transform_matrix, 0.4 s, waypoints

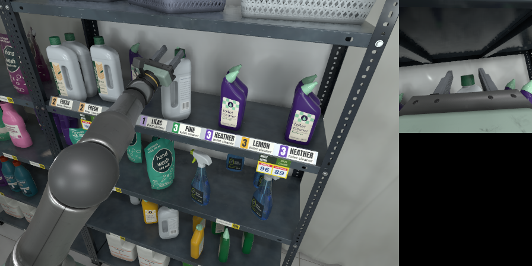R 596 -113 1026, 86 -19 47, -19 -98 -6, 57. Base. Camera -143 -458 1240, 80 26 -54, 33 -94 3
matrix: -0.469 -0.190 0.862 0.596 0.039 -0.980 -0.195 -0.113 0.882 -0.058 0.468 1.026; gripper: 0.057
base: 0.000 0.000 0.000

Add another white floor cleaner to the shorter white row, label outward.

matrix: -0.238 -0.538 0.809 0.598 0.089 -0.841 -0.534 -0.094 0.967 -0.055 0.248 1.023
